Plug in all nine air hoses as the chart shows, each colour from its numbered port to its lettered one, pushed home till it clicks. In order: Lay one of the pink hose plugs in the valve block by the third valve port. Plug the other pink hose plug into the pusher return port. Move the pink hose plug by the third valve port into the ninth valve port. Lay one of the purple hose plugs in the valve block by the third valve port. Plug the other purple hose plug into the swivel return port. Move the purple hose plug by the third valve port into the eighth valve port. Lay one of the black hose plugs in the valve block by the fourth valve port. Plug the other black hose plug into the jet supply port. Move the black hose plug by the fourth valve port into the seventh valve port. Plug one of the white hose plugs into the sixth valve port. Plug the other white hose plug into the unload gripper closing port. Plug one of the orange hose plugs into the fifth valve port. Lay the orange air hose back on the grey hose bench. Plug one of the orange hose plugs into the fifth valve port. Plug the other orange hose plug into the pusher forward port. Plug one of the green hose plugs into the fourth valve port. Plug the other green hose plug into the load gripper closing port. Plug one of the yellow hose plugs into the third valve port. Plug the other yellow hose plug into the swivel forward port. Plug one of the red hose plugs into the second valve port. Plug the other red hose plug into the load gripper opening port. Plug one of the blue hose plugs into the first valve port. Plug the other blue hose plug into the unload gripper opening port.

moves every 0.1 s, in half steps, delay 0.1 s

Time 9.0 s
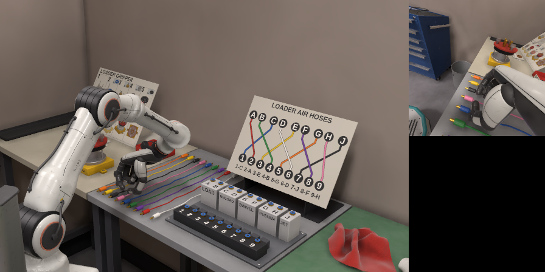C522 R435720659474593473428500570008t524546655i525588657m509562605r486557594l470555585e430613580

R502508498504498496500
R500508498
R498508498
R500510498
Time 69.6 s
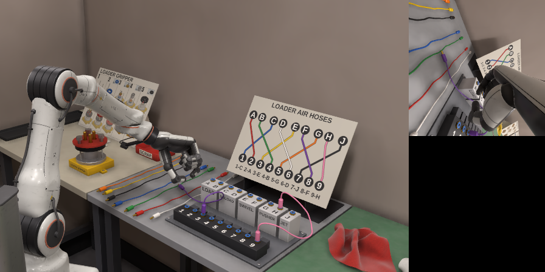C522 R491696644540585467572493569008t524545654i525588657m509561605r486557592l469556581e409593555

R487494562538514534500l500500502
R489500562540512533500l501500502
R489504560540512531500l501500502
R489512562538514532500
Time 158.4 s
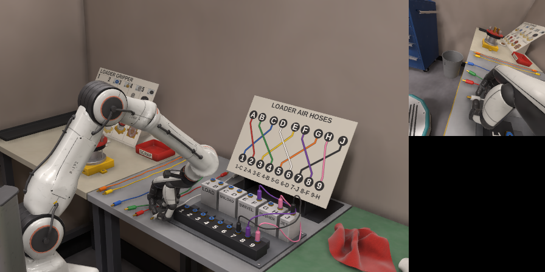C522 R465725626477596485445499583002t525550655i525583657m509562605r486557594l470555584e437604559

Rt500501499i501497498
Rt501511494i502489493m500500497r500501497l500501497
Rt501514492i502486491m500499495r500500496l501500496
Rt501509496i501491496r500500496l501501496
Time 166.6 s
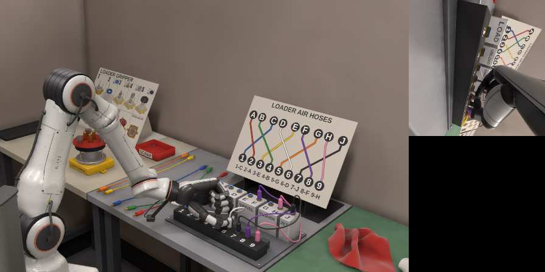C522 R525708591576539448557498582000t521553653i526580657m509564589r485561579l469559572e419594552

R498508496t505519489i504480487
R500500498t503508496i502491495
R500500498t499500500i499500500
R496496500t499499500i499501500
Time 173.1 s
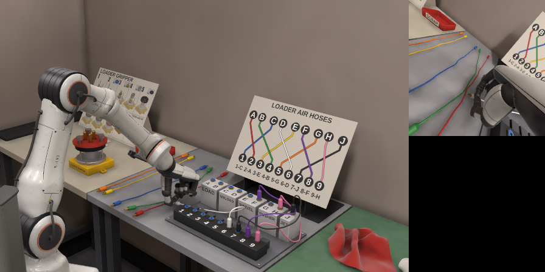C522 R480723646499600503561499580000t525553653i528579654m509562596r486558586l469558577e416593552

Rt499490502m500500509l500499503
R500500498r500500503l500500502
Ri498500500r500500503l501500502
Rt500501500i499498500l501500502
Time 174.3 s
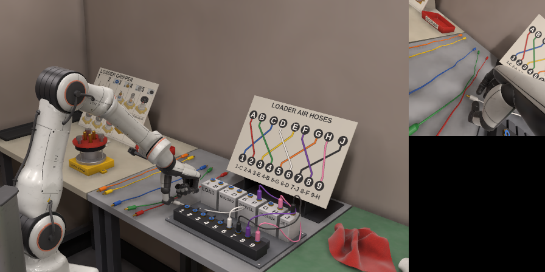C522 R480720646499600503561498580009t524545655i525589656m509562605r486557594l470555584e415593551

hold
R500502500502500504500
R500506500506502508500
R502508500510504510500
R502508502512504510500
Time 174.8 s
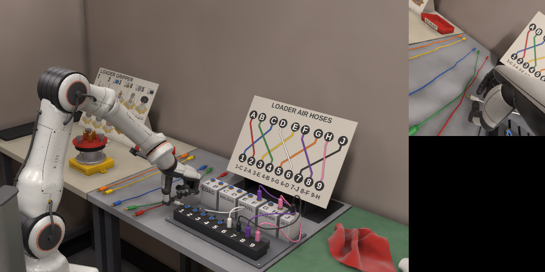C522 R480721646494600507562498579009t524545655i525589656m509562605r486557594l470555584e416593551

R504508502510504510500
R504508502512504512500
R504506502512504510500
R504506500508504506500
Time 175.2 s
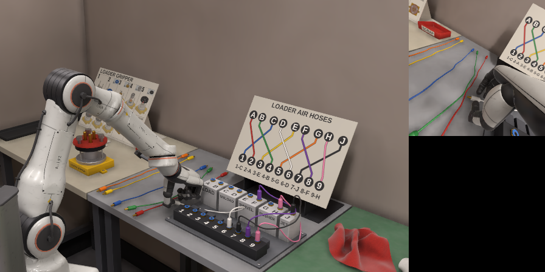C522 R481723647487598515564497577009t524545655i525589656m509562605r486557594l470555584e420594552

R500506500
R498506500
R500506500500500500500
R500506500
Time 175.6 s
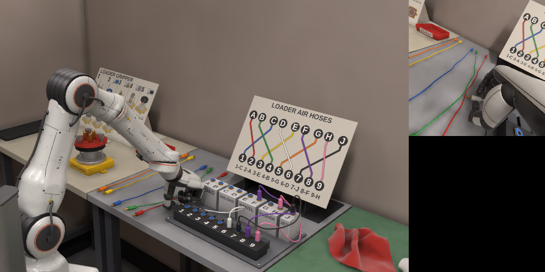C522 R481725648486598517565496576009t524545655i525589656m509562605r486557594l470555584e421595553

R500506498
R498498498
hold
hold
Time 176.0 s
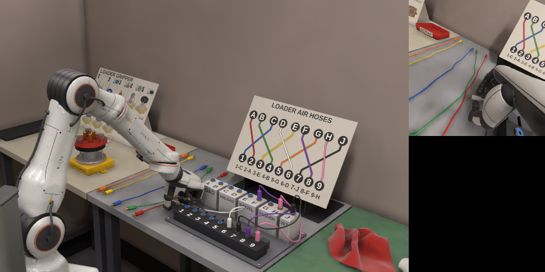C522 R481725648485598517565497576009t525546654i525589656m509562605r486557594l470555584e421595553

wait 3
Rt500504500i501496500
hold
hold
Rt500502500i500496500
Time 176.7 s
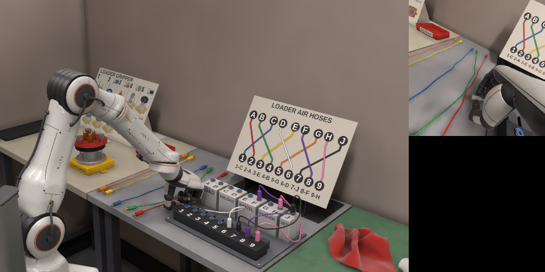C522 R481725648485598517565497576004t525549654i526586657m509562605r486557594l470555584e421595553

Rt500502500
Rt500502500i500496500
Rt500498500i500501500
Rt500507497i501493496m500500499r500500498l500500499
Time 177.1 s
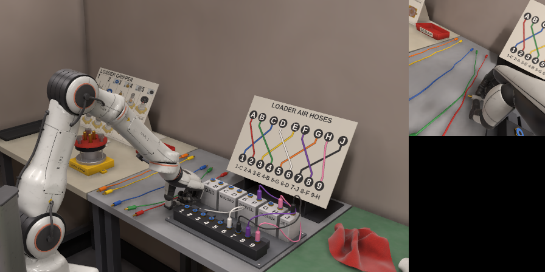C522 R481725648486598517565497576001t525550655i526583657m509562605r486557594l470555584e421595553

Rt502517491i503484490m500500495r500500496l500500496
Rt504525487i505476486r500500496l501501496
R500496498m500500495r500500496l501501496
Rt503523488m500500496r500500496l501501496
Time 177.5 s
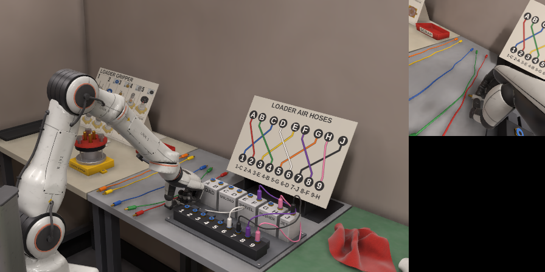C522 R481725648486598517565497576000t525552653i526580655m509562600r486557590l470556580e421595553

Rm500500496r500500496
Rm500500496r500501496l500501497
R500484498502500498500m500500496r499501496l500501497
R504458496506500496500t503524487i504479488m500500496r499501496l500501497
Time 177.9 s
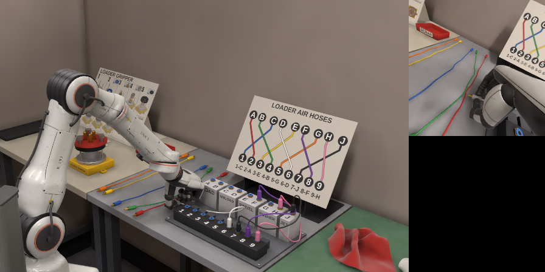C522 R481724648486597517565496576000t525552654i526580655m509562594r486558584l470558576e420594553

R508430498508500488500m500500496r499501496l500501497
R512410504506498478500
R516400514504496468500m500501497r500502498l500501498
R524394526503494460500
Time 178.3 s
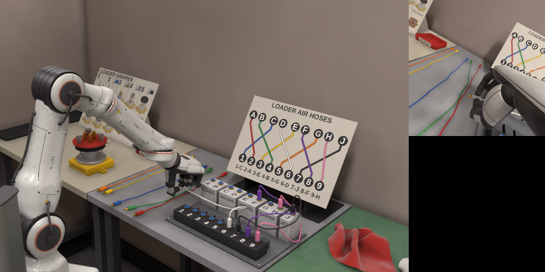C522 R485706649501598522562482576000t524553654i527580655m509563590r486559580l469559573e411590544

R526406530501494460500
R522428526500498468500t504524486m500501500r499502499
R520440522498500474500
R520442520498498476500
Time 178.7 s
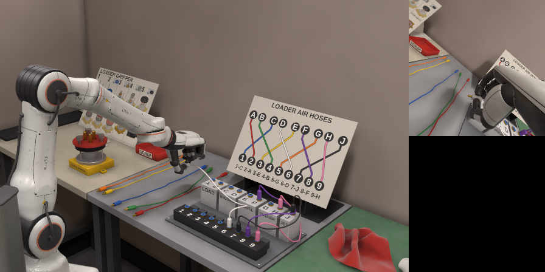C522 R491689655525594522554467578000t524553654i527580655m509564589r485561579l469559572e406589540

R528434514496500470500
R542416505494506462500
R552414489489510460500
R560416473485514460500
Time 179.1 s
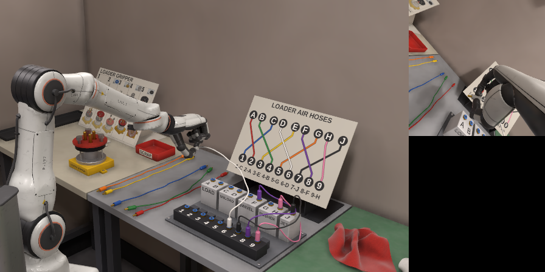C522 R501672656549585516547459578000t524553654i527580655m509564589r485561579l469559572e404589538

R559430457482518462500
R561436449480520464500
R563444441478524468500
R565454437476526472500
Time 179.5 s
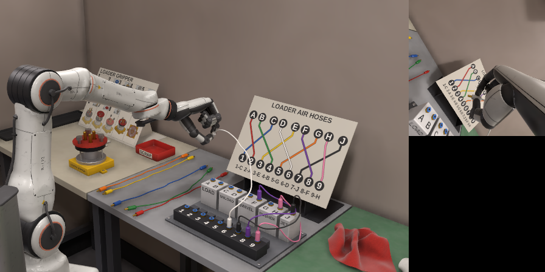C522 R516656644570571495548458577000t524553654i527580655m509564589r485561579l469559572e404589537

R569476435472528476500
R577500437468530480500
R565542457464526486500
R546586485458520493500
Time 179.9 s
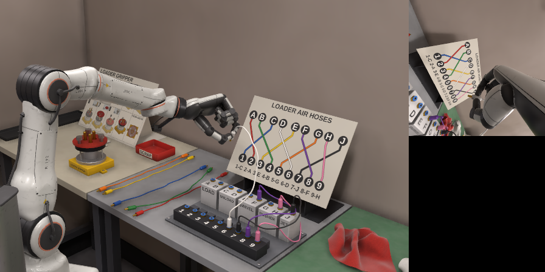C522 R531656630575557466558469575000t524553654i527580655m509564589r485561579l469559572e410590545

R526608506458514497500
R514612514460510499500t505524485i503479488
R508602512466506500500
R504590508474504502500
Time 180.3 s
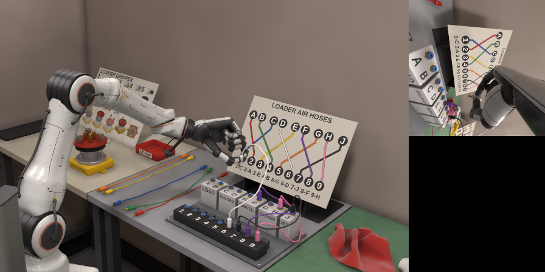C522 R536678631571543445564492576000t525553654i526580655m509564589r485561579l469559572e420599564

R502572502484502502500
R500554500490500502500
R500532500
Ri504480489
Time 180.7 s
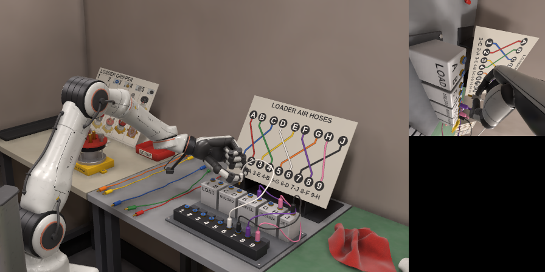C522 R536691632570539440565500576000t525553654i526580655m509564589r485561579l469559572e425604571

hold
hold
hold
hold
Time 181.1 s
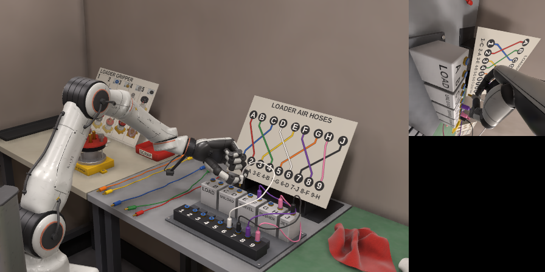C522 R536691632570539440565500576000t526554653i526580656m509564589r485561579l469559572e425604571

hold
R498502498
R498506496
R498508494
R498508496
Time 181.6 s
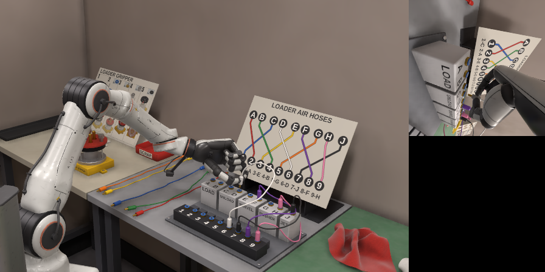C522 R536692631570539440565500576000t526554653i526580656m509564589r485561579l469559572e425604572

R496510498
R496510498
R498510498
R498508498
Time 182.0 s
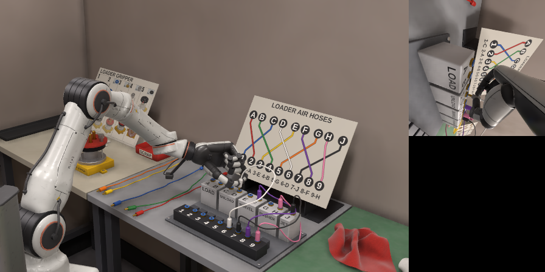C522 R536694631570539440565499576000t525554653i526580656m509564589r485561579l469559572e425605572

hold
hold
hold
hold
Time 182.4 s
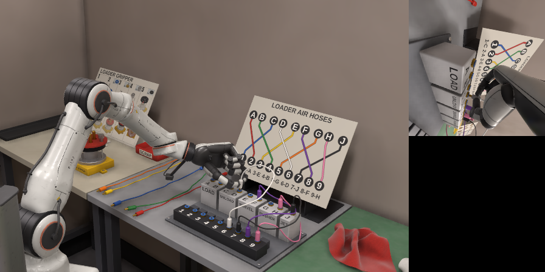C522 R536695631570539440565500576000t525554653i526580656m509564589r485561579l469559572e425605573

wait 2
R496506496504500496500
R494510496508500494500
R494514496506500496500
R496514496
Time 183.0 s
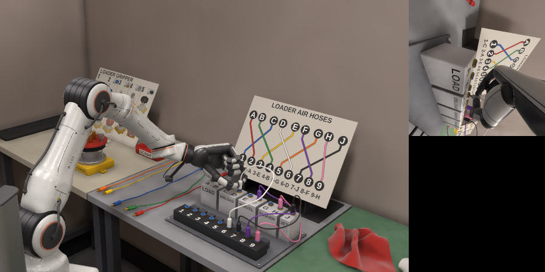C522 R535696631571539442565494576000t525554653i526580656m509564589r485561579l469559572e425605573

R496518496
R496520496
R496524494t504522487i504478487
R496526494t504522488i505477486
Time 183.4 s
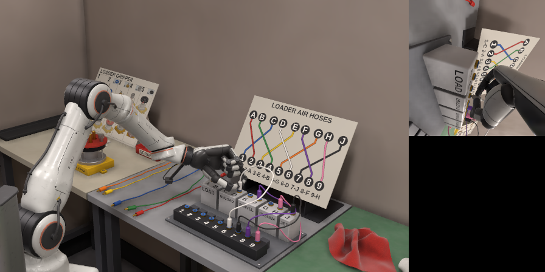C522 R535697631572539442565493576000t523554653i526581656m509564589r485561579l469559572e425606573

R496528494
R496524492
R496524492
hold
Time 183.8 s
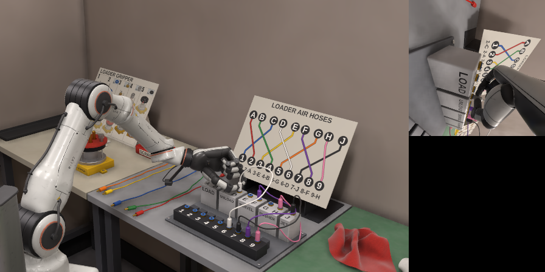C522 R535699631572539442565493576000t521554653i526581656m509564589r485561579l469559572e426606574

hold
Rt507520489i505478486
R498512494t503510495i502489494
R498502498t500499500i500499500
R498500498i500501500
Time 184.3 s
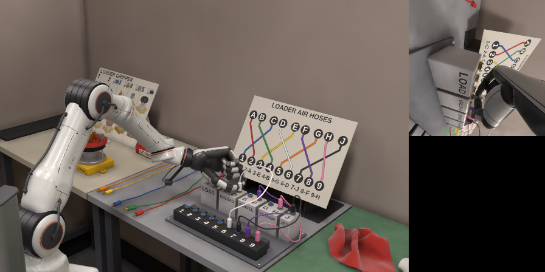C522 R535699632571540442565494576000t521554653i526581656m509564589r485561579l469559572e426606574

R496496500t500498500i500502500
R482480508t500498500i500502500
R462460520500498502500t500497500i500503500
R436452529500492512500t501495501i499504500m500498507r500500504l500499502
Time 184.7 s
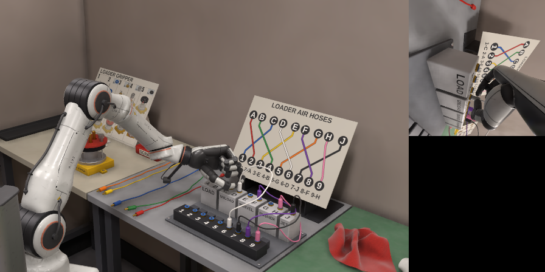C522 R531695634571540442564495576002t521551653i526584657m509564589r485561579l469559572e423605573

R418462533498486522500t502495501m500497510r500499506l501497507
R406474533496480528500t503496502m500498511r501497510l500498505
R402486531496478532500t502498501m500500508r501498506l501498507
R406492529498476534500m500502505l501499506
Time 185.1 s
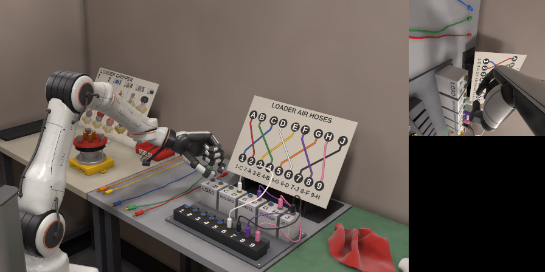C522 R511690642570551451553508585007t523546655i525588657m509561601r486558589l469556579e413597564

R412492527498476536500t501500500m500500503r500500503l501499506
R418494523498478536500m499500502l501500503
R426492523498478534500r499500503
R432492523498478534500m500500501r500499502
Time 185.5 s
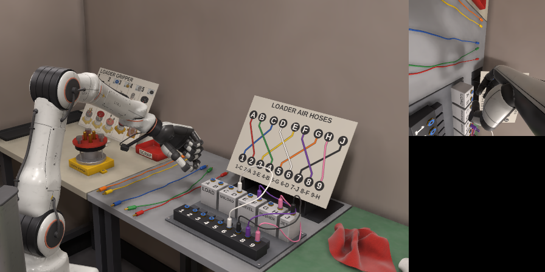C522 R493690648564567462533521592008t524546655i525588657m509561604r486558592l470556584e408593555

R434492521498480534500
R436494519498480536500r500499501
R440494519500480534500
R440494521500478534500
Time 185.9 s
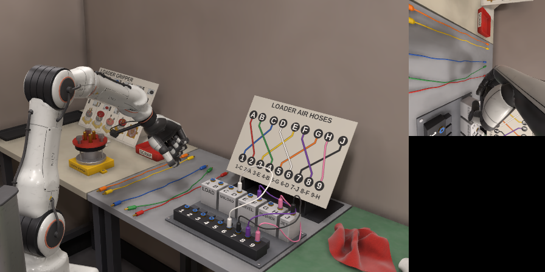C522 R478689653552580470511529595008t524546655i525588657m509561605r486557594l470556584e407592552

R440496521498478536500
R438496521498478538500
R436496523498476536500
R432498523496476538500
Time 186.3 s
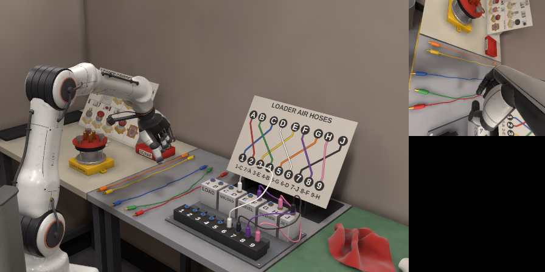C522 R463689659536590476486531594008t524546655i525588657m509561605r486557594l470556584e409592554

R430502525497476540500
R428504527499474542500
R422506529499472542500
R420512529497474542500
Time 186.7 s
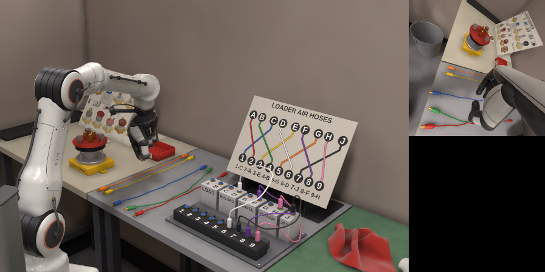C522 R445690665514597479459525587008t524546655i525588657m509561605r486557594l470556584e412596561

R418520529497474542500
R418532531497474542500
R418546531497474540500
R428566527496476536500
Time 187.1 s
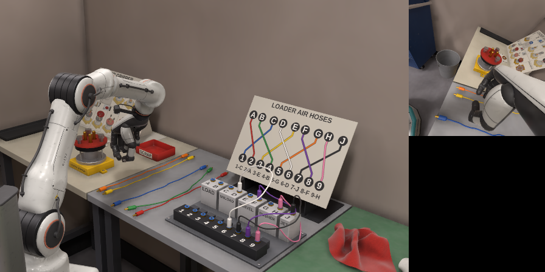C522 R426697672491597476436513576008t524546655i525588657m509561605r486557594l470556584e417604575

R444580519496480532500
R460584513498486528500
R474578508498490520500
R488562504500496510500
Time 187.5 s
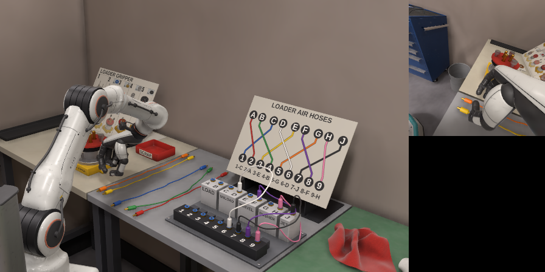C522 R416714676476593471425502567008t524546655i525588657m509561605r486557594l470556584e422616588

R494550500
R498526498
hold
hold
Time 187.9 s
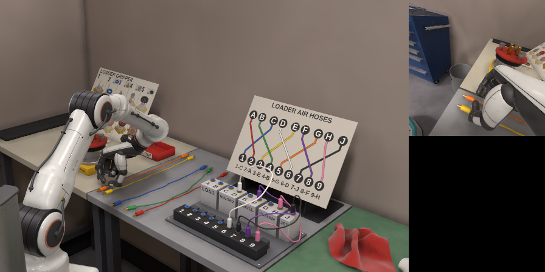C522 R415721676475593471425500566008t524546655i525588657m509561605r486557594l470556584e423619590

hold
R500500498
R500504500
R502508500500502502500
R502508500
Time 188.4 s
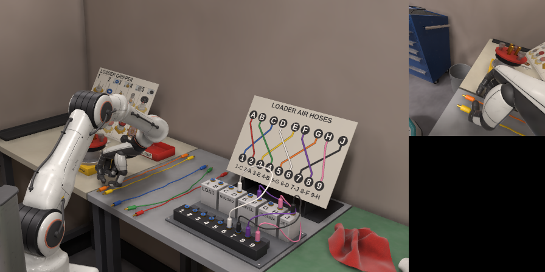C522 R415722676475593472426500567008t524546655i525588657m509561605r486557594l470556584e423619591

R502508500500502500500
R500508500
R500508498
R500508496
